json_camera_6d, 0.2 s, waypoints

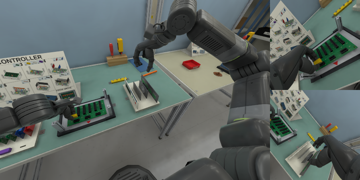R 37 -107 441, -2 71 70, -68 -53 51, 46, tips 15 16 124, 24 77 125, 6 78 125, -10 40 66, -21 40 60. L -312 127 482, -2 73 68, 39 64 -67, 11, tips 15 -32 124, 23 -58 125, 6 -57 125, -10 -43 56, -22 -42 51. Base. Camera 504, 2 -71 -70
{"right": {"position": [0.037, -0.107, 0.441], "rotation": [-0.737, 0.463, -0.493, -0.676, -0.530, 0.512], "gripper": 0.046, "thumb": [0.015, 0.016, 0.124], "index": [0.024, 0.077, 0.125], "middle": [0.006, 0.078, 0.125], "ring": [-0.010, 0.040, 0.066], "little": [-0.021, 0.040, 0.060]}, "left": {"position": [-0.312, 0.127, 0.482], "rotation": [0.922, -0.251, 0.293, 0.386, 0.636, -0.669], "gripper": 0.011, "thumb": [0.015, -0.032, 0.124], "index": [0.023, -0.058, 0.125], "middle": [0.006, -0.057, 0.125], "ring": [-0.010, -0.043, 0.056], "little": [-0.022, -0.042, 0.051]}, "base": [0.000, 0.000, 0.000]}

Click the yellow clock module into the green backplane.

{"right": {"position": [0.037, -0.107, 0.442], "rotation": [-0.737, 0.462, -0.494, -0.675, -0.530, 0.513], "gripper": 0.046, "thumb": [0.015, 0.017, 0.124], "index": [0.024, 0.077, 0.125], "middle": [0.006, 0.078, 0.125], "ring": [-0.010, 0.040, 0.066], "little": [-0.021, 0.040, 0.060]}, "left": {"position": [-0.312, 0.138, 0.493], "rotation": [0.922, -0.252, 0.293, 0.386, 0.638, -0.667], "gripper": 0.000, "thumb": [0.016, -0.048, 0.119], "index": [0.022, -0.051, 0.122], "middle": [0.006, -0.049, 0.121], "ring": [-0.010, -0.042, 0.056], "little": [-0.021, -0.041, 0.051]}, "base": [0.000, 0.000, 0.000]}
